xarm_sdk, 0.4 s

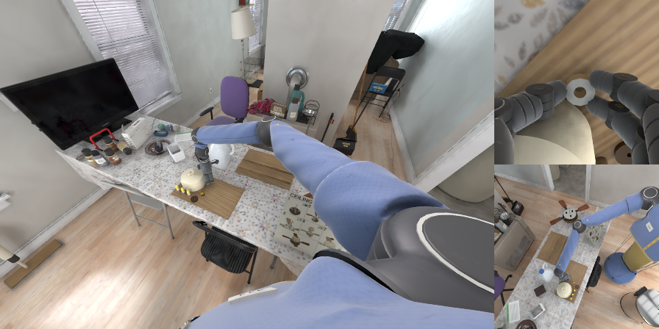R 901 -78 802, -1 1 -100, -100 6 1, 21, tips 0 -21 176, 15 22 178, -15 22 178. Base. Head -23 46. Camera 134 -35 1701, 64 -27 -72, -39 -92 0
arm.set_servo_cartesian([900.9, -78.0, 801.6, 179.4, 0.3, -93.4])
arm.set_gripper_position(115)
arm.move_thumb(0.0, -21.3, 176.1)
arm.move_index(15.2, 22.1, 177.8)
arm.move_middle(-15.2, 21.7, 177.9)
base.move(0.0, 0.0, 0.0)
head.move(-22.9, 45.8)

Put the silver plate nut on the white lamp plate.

arm.set_servo_cartesian([881.4, -120.5, 836.0, 186.3, 0.2, -91.1])
arm.set_gripper_position(33)
arm.move_thumb(0.0, -8.0, 170.9)
arm.move_index(15.2, 10.5, 174.2)
arm.move_middle(-15.2, 11.5, 174.2)
base.move(0.0, -0.1, 0.0)
head.move(-22.8, 45.8)
